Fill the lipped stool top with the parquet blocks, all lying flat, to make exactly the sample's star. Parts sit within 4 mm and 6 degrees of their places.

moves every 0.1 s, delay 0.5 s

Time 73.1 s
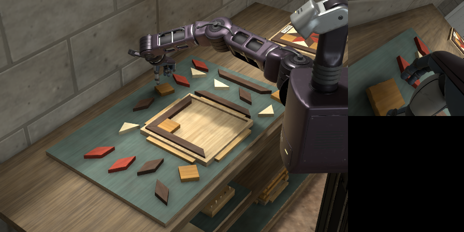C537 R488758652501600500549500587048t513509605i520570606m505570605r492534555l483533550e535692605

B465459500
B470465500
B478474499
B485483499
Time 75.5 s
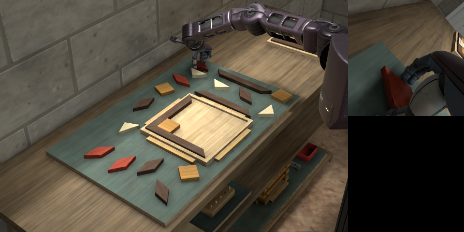C537 R521771695500600500549500587048t513509605i520570606m505570605r492534555l483533550e567700646

Rt500501500i500500499m500499500
Rt500506499i500497499m500497499r500500499l500500499
Rt500504500i500495500m500495500r499500500l499500500
Rt500504500i500495500m500495500
Rt500504500i500495500r500500501
Rt500501500i500499500m501500500l501500500
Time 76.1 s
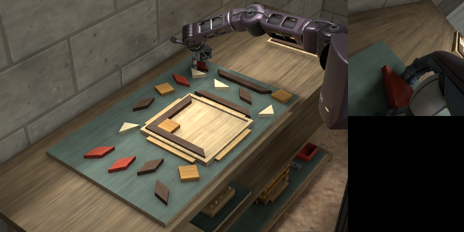C537 R521771695500600500549500587044t513511605i520567606m505567605r492534555l483533550e567700646

Rt500506499i499498500m500498500r500500499l501500499
Rt500510498i499496499m500496499r500500497l501500498
Rt501512498i499494499m500495499
Rr500500497l501500498
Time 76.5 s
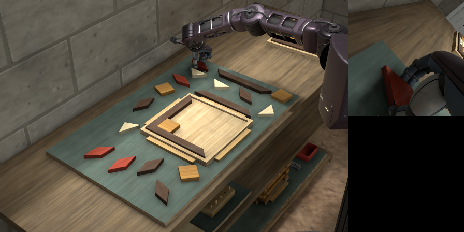C537 R521771695500600500549500587037t513514605i520563605m505564605r492534556l482533550e567700646

R501495499t501512498i500493499m500493498l501500498
R501489499r500500498
R501479499501501500500r500500498l500500498
R501473496501500500500
R499477486500495500500r500500498l500500498
